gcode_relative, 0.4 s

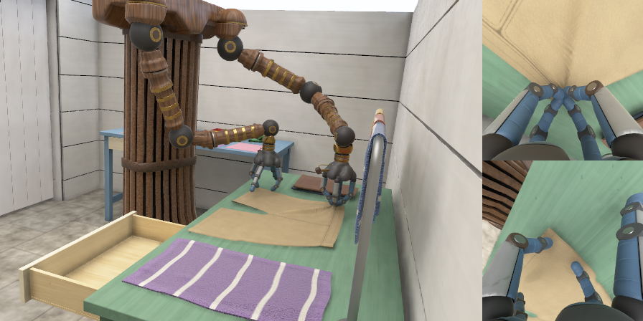R 342 275 827, 0 -1 -100, 97 23 0, 60, tips 0 -40 179, 140 0 163, 0 39 179, -146 0 158. L 718 271 849, 0 0 -100, -94 -33 0, 4, tips 0 14 175, 8 2 172, 0 -9 173, -11 0 174. Base. Camera 1386 -1158 1343, -63 75 -22, 75 65 7

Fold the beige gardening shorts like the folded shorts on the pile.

T1 G91 G1 X2.6 Y0.6 Z-8.8 A0.4 B0.0 C-1.8 S60.3
T2 G91 G1 X0.0 Y0.0 Z0.0 A0.0 B0.0 C0.0 S0.0
